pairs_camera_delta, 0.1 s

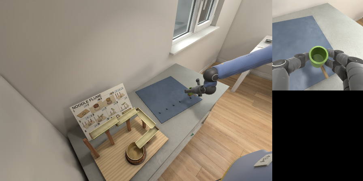R 478 3 1052, 2 5 100, 99 -11 -1, 38, tips 0 -31 176, 15 30 178, -15 30 178. Base. Camera 1678, -7 -72 -69

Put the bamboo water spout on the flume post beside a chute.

position x=-52 y=+5 z=-37 rotation rx=-3.4 ry=-2.4 rz=-5.2 grip=-15 thumb thumb_x=+0 thumb_y=+16 thumb_z=-5 index index_x=+0 index_y=-13 index_z=-3 middle middle_x=+0 middle_y=-12 middle_z=-3 | base forward=+0 left=+0 turn_left=+0.0
